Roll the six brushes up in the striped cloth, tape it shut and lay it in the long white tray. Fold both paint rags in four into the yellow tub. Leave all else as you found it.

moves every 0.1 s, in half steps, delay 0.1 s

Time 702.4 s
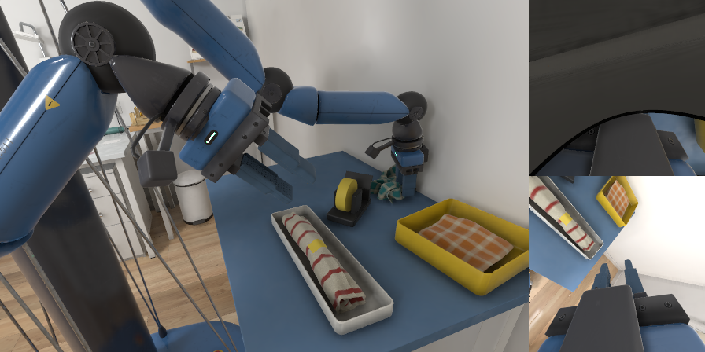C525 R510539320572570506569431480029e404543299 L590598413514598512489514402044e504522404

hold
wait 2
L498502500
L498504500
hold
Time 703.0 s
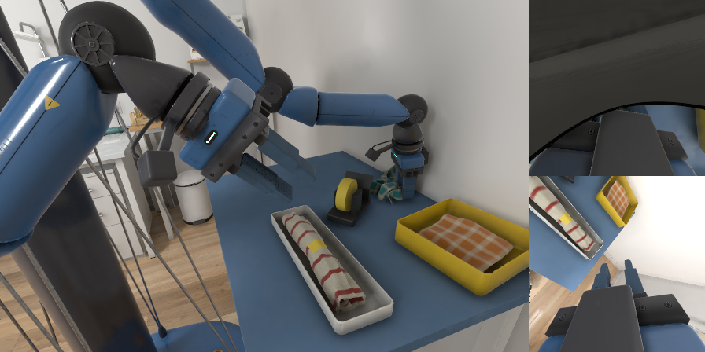C525 R510539320572570506569431480029e404543299 L590599412514598514489515402044e504522404

L500502502
L502502502500500500495
hold
L502502500
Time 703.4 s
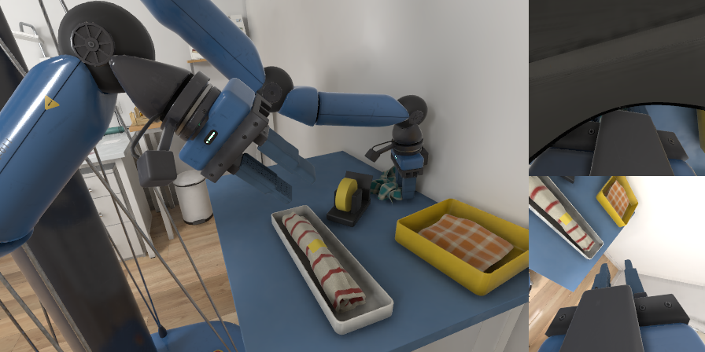C525 R510539320572570506569431480029e404543299 L590599413514598514489515402044e504521404

L502504500
hold
hold
L500502500500500500495
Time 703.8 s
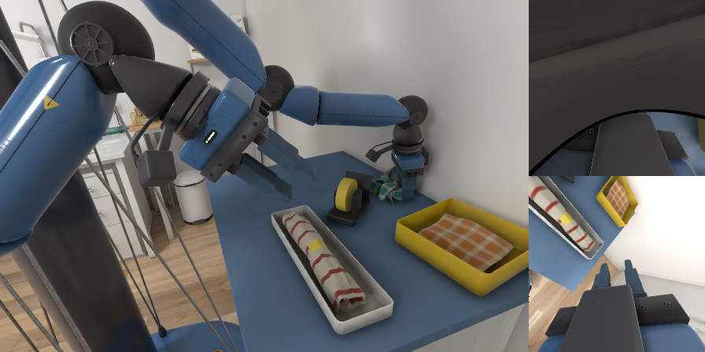C525 R510539320572570506569431480029e404543299 L590599413514598514489515402039e505521404

hold
L502504500
hold
L500502500500500500494
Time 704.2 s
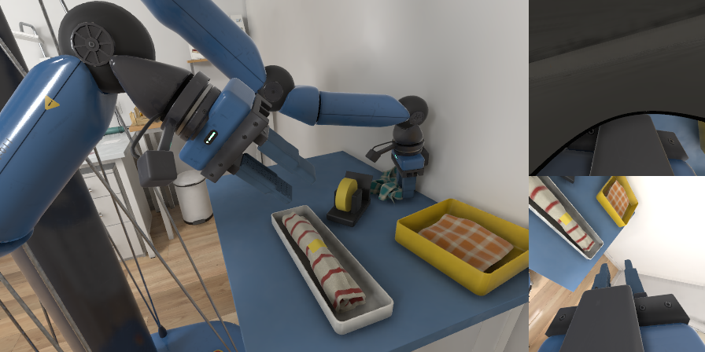C525 R510539320572570506569431480029e404543299 L590599413514598514489515402034e505521404

hold
L502504500
hold
L500502498500500500495
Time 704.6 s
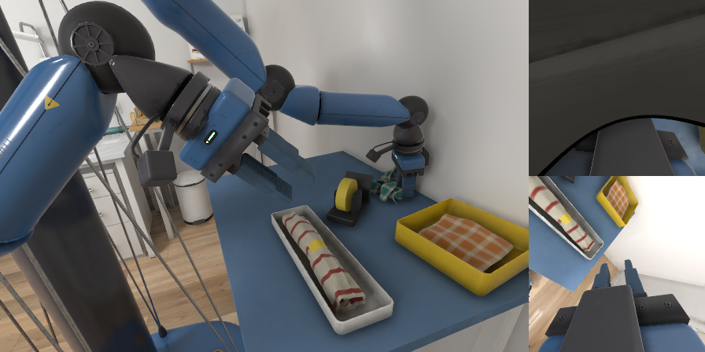C525 R510539320572570506569431480029e404543299 L590599413514598514489516402028e505521404

hold
L502504500
hold
L500502500498500500495
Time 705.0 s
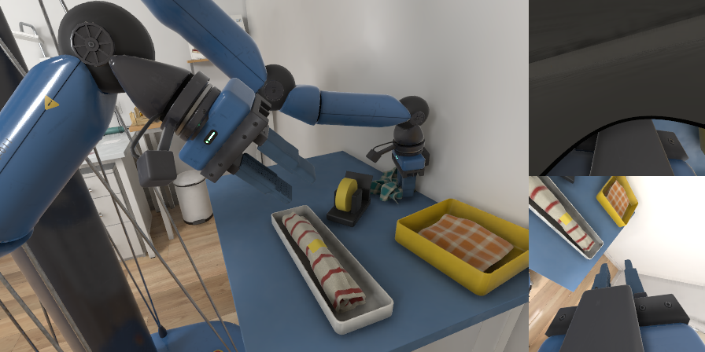C525 R510539320572570506569431480029e404543299 L590600413514598514489516402024e505520404

hold
hold
hold
L500504500500500500494
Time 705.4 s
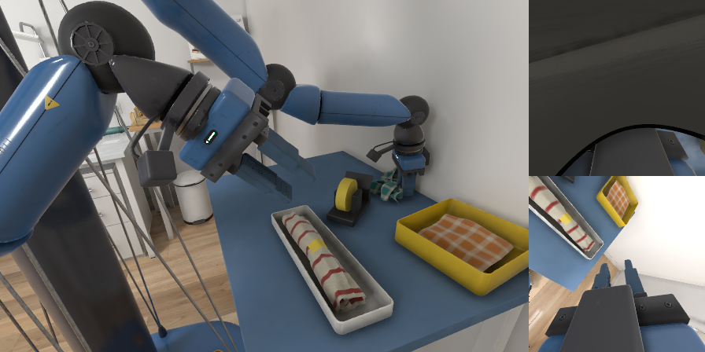C525 R510539320572570506569431480029e404543299 L590599413514598514489515402020e505520404

hold
hold
L500504498
L500504498500500500493
L500504498500500500493
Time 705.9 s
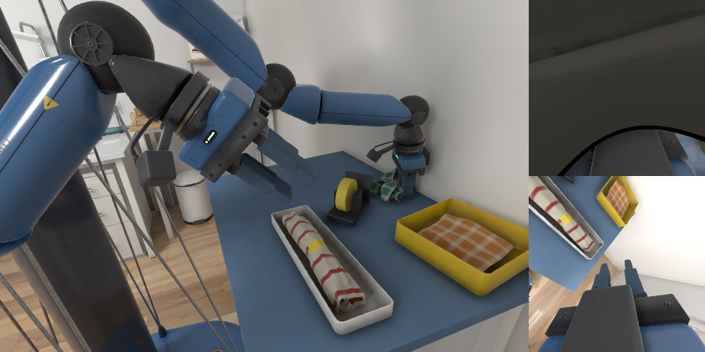C525 R510539320572570506569431480029e404543299 L590599413514598514489516402015e505520404

L498506498498500500495
L498506498498500500495
hold
hold
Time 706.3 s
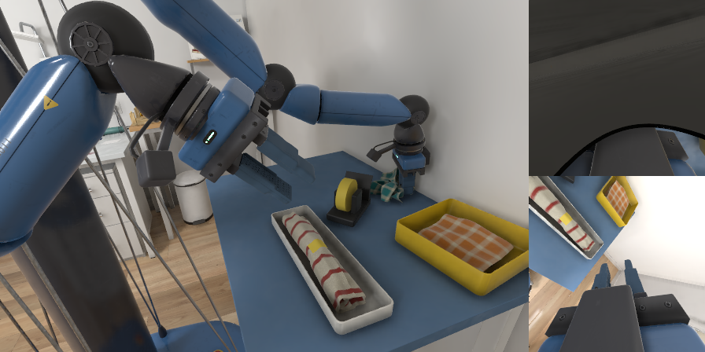C525 R510539320572570506569431480029e404543299 L591599413514598514490516402008e505520404

hold
L498506498
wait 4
L498496498
L496486499498498500500
L496478499
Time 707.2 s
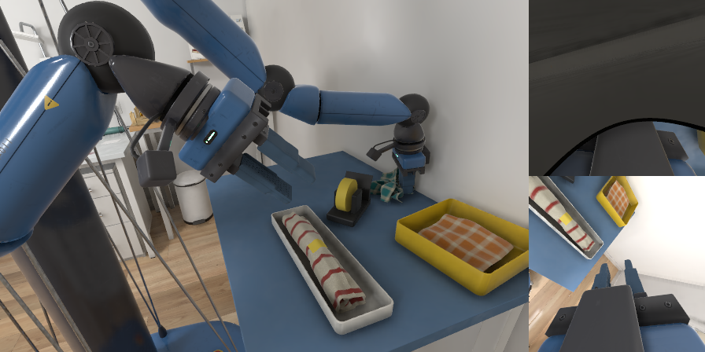C525 R510539320572570506569431480029e404543299 L590598412514598514490516402006e505521404

L496474499498498500500
L494470499
L494466499498500500500
L496464499498500498500
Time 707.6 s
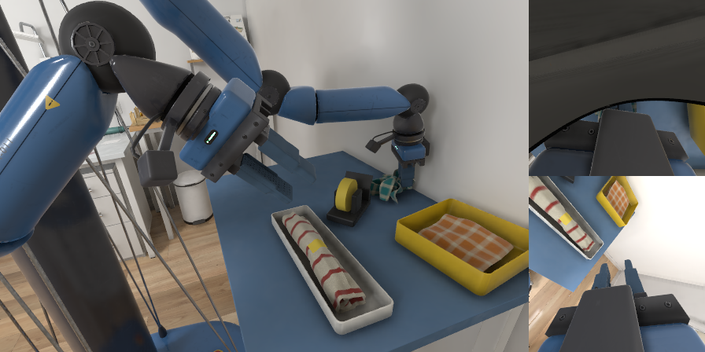C525 R510539320572570506569431480029e404543300 L589592412514598513491514401006e502523404

L494464499496498499500
L492462500492494500500
L492456502487492498500
L489452506485490497500
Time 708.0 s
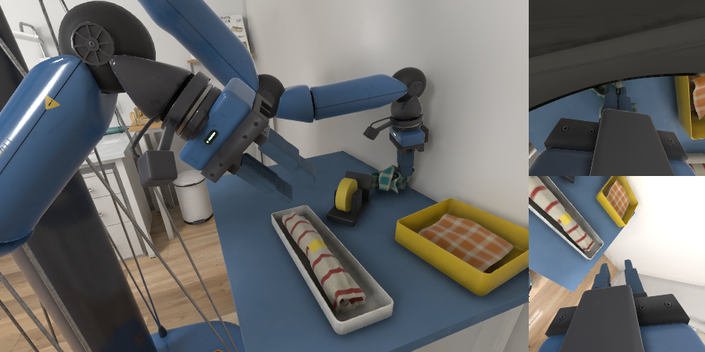C525 R510539320572570506569431480029e404543300 L588583412515599508494509401006e499525404

L486448511485490497500
L486446513485490497500
L485446515485490497500
L485446515485490497500
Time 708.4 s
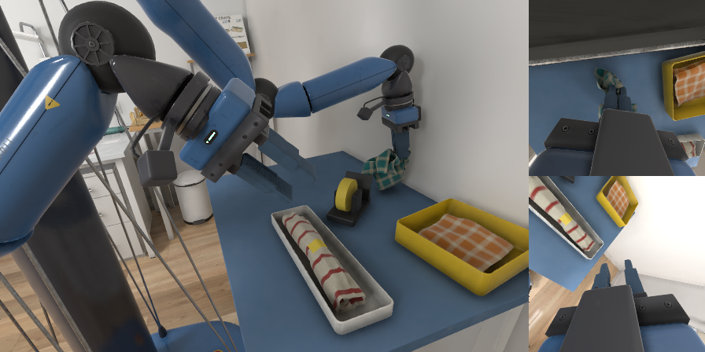C525 R510539320572570506569431480029e404543300 L585572415517598498502498400006e497527408

L485448515485490497500
L484450513485490497500
L484450513483488497500
L482450514483488497500
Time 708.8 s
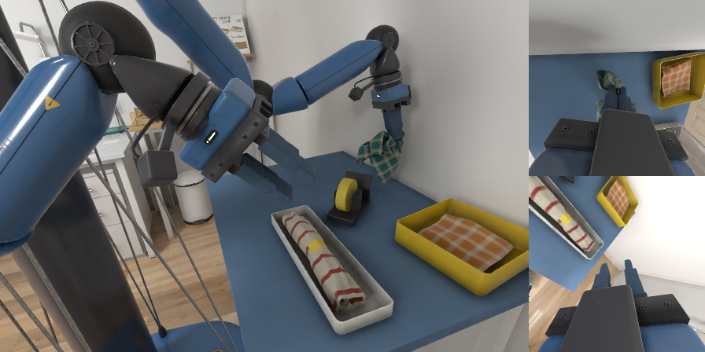C525 R510539320572570506569431480029e404543299 L581560418521597488509486401006e494528411

L483452516483488495500
L481452516483488495500
L481452516483490497500
L481452516481490498500
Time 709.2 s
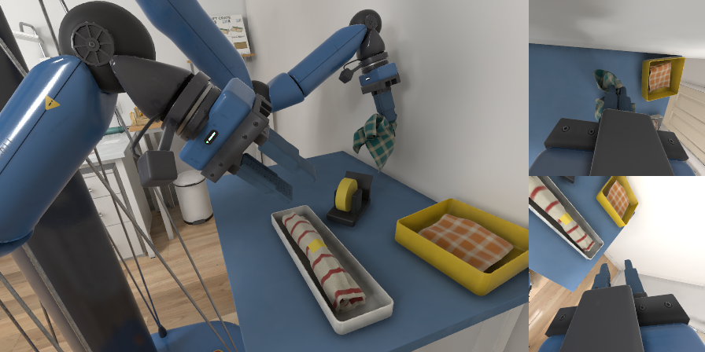C525 R510539320572570506569431480029e404543299 L577549421525594478518473405006e493529415

L481456516483490497500
L488474511489492498500
hold
L500500500500500500500
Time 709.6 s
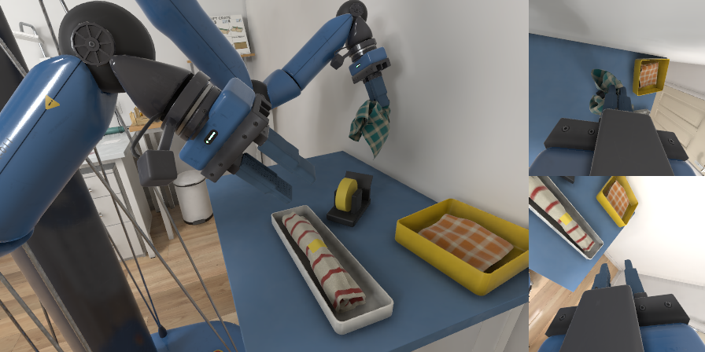C525 R510539320572570506569431480029e404543299 L574542424529591470523463410006e492529419

hold
hold
hold
hold
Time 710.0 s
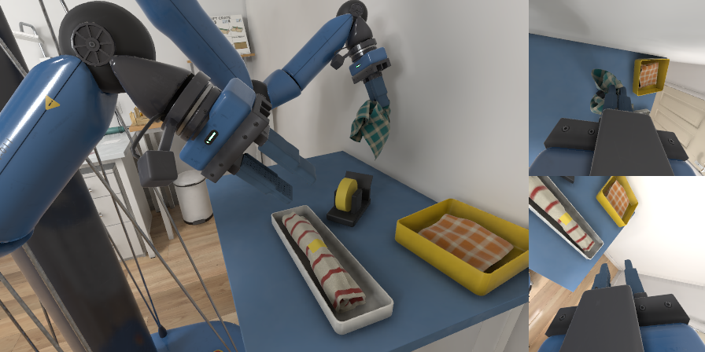C525 R510539320572570506569431480029e404543299 L574542424529591470523463410006e492529419

hold
hold
hold
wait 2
L501498496
